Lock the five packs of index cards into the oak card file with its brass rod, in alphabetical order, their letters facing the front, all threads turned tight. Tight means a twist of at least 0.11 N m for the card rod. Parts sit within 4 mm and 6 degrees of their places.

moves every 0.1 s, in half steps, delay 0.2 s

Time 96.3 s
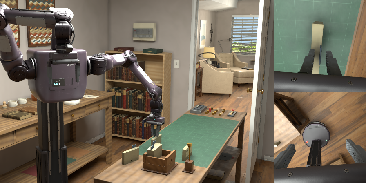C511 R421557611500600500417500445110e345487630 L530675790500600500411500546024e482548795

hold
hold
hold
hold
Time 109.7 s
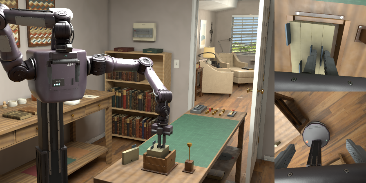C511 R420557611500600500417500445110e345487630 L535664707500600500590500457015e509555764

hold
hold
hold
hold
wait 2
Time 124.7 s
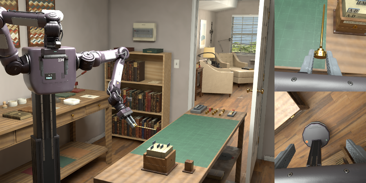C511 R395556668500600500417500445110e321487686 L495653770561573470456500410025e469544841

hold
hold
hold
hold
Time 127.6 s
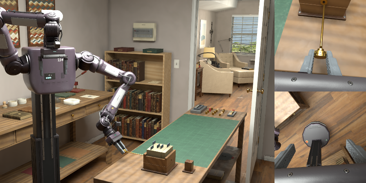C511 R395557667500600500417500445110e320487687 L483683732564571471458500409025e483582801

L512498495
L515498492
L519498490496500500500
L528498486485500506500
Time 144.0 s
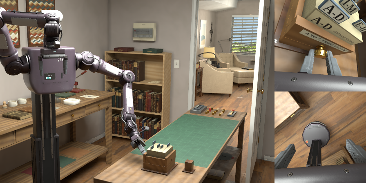C511 R395557667500600500417500445110e320487687 L514682716548566442462456419025e482580808

L502498505596502454500
L502496505593502455500
L502496505592502457500
L503494504587502458500
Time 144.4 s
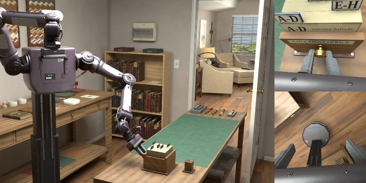C511 R395557667500600500417500445110e320487687 L515682718573568495460536416025e479591788

L501494503583502461500
L501494503574502465500
L499496502564502471500
L500494500544500478510
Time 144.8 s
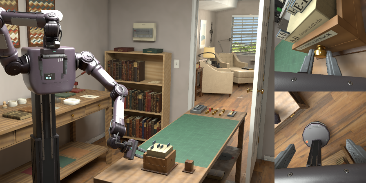C511 R395557667500600500417500445110e320487687 L515681719590533529481589459025e464602763

L498496499518500492509
hold
hold
hold
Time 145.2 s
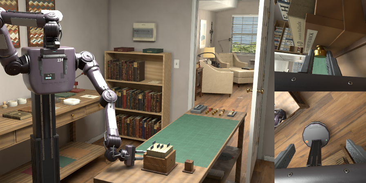C511 R395557667500600500417500445110e320487687 L515681719593512536493599485025e455605754

hold
L495502504487500507500e515494510
L497504505463500518500
L498504504439500528500
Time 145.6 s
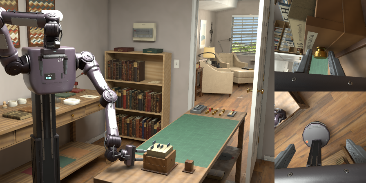C511 R395557667500600500417500445110e320487687 L515681718593514535492598483034e457604755

L499502502427500533500
L500500500420500538500
L498502499413500542500
L496504495408500543500e557426604
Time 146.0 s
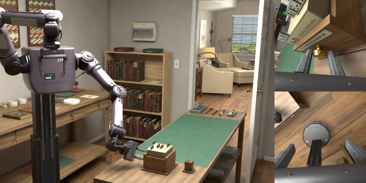C511 R395557667500600500417500445110e320487687 L515682718586548520472576441034e474596778

L492504493404500546500
L492500493403500548500
L494498494402500547500
L495494493401500544500
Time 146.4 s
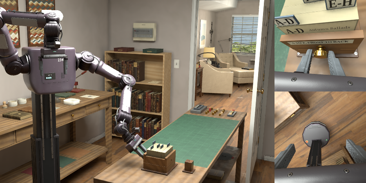C511 R395557668500600500417500445110e320487687 L515683717564573476457508410034e483581801

L497492494404502543500
L497492496409502541500e477542505
L497492496414502540500e466570484
L495492497422502535500e449596472
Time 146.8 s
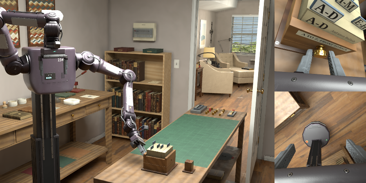C511 R395556668500600500417500445110e320487687 L514682716541555427469433432034e480583810

L494492499432500529500e428610465
L492496502452500522467e430592469
L492500507479500509500
hold
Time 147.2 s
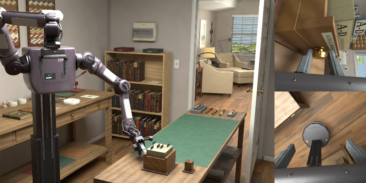C511 R395557667500600500417500445110e320487687 L514681715531517406491403479034e467603804

hold
hold
hold
L498496499511500492500
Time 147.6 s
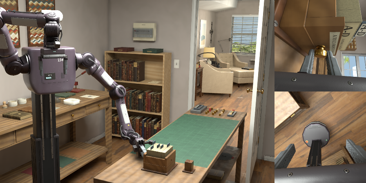C511 R395557668500600500417500445110e320487687 L514681715530513406493402484025e466605804

L501498498535500482500
L500500500556500473500
L502502501568500467500
L501502503577500462500
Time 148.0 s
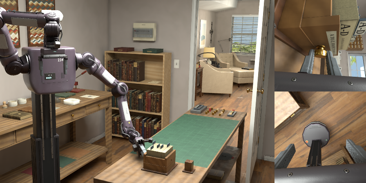C511 R395556668500600500417500445110e320487687 L514681716532527409484407466025e475593809

L501502503587500458500
L500504504592500457500
L502502505592502457500e515500447
L502502505595502456500
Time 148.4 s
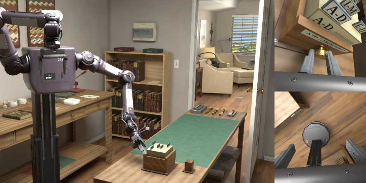C511 R395557668500600500417500445110e320487687 L514682716547565440462453420025e482580809

L502500505596502454500
L502498505595502456500
L503496504592502457500
L503496504587502457500
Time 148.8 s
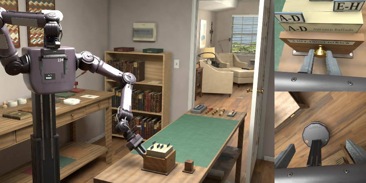C511 R395557667500600500417500445110e320487687 L515682718572569492460532414025e480590789

L503496504583502461500
L501496503575502466500
L501496503565502469500
L500496500549500477500
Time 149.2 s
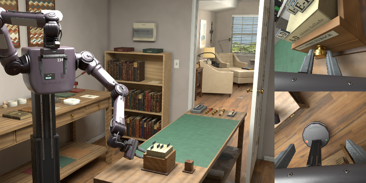C511 R395557667500600500417500445110e320487687 L515681719589535528479588457025e465602764

L500496500525500488500
hold
hold
hold
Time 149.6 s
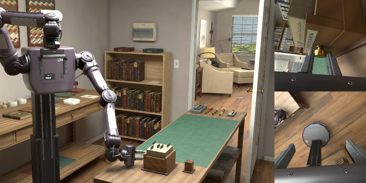C511 R395557667500600500417500445110e320487687 L515681719593512535493599485025e454605753

L500498500499500502510
L500498500499500502509
hold
L500498500498502499500
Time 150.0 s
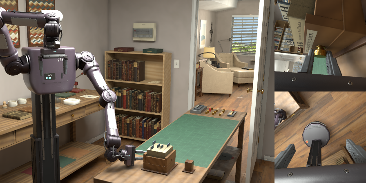C511 R395557668500600500417500445110e320487687 L515681719593513536492599485025e454605753

hold
hold
L495500504490500506500
L497502505465500518500
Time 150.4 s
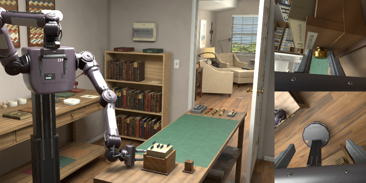C511 R395557667500600500417500445110e320487687 L516681718593512535493599485034e454605753

L500504504444500527500
L501504503430500532500
L498502499421500537500e570456597
L497500496414500540500
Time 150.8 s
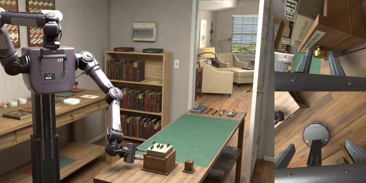C511 R395557667500600500417500445110e320487687 L515682718589536527478587456034e470600770

L496502495410500544500
L494504494406500547500
L492502493403500548500
L493498492402500547500
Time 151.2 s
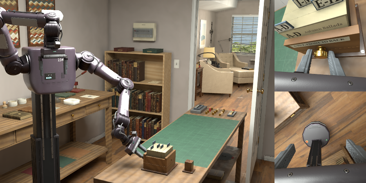C511 R395557668500600500417500445110e320487687 L515682718572569491459532414034e482585794

L495494493400500546500
L497494494404502543500e487508536
L498492495407502541500
L498492495413502539500
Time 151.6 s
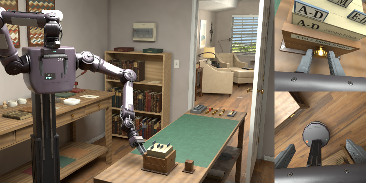C511 R395556668500600500417500445110e320487687 L514682716547564440463452420034e482580809

L495494497422502535500
L494492499431502531500
L492494502446500523467
L493500505474500511500
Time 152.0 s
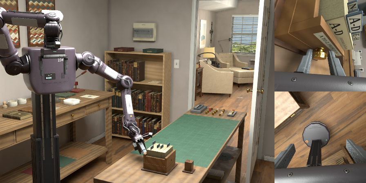C511 R395557667500600500417500445110e320487687 L515681715532527409485407467034e472598806

L495500504494500503500
hold
hold
hold
